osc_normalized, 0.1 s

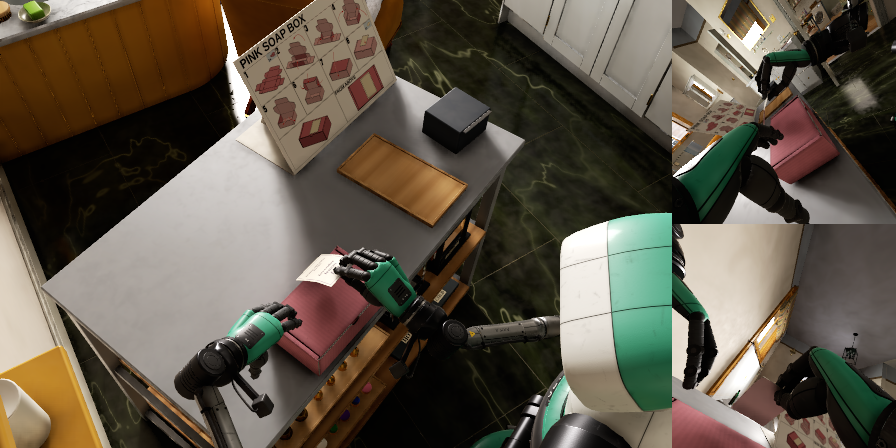R 550 -29 903, 93 -3 -37, 37 -1 93, 0, tips 15 40 124, 21 51 125, 4 52 125, -12 51 121, -28 49 109. L 574 140 841, 8 -26 -96, 1 97 -26, 96, tips 15 13 123, 21 -106 124, 4 -106 126, -12 -106 121, -28 -104 102. Base. Camera 172 475 1904, 36 -47 -81, -80 -60 -1

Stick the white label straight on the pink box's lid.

[-0.016, 0.004, -0.033, 0.000, 0.000, 0.000, 1.00, 0.000, 0.000, 0.000, 0.000, 0.000, 0.000, 0.000, 0.000, 0.000, 0.000, 0.000, 0.000, 0.000, 0.000, 0.000, 0.000, 0.000, 0.000, 0.000, 0.000, 0.000, -1.00, 0.000, 0.000, 0.000, 0.000, 0.000, 0.000, 0.000, 0.000, 0.000, 0.000, 0.000, 0.000, 0.000, 0.000, 0.000, 0.000, 0.000, 0.000]
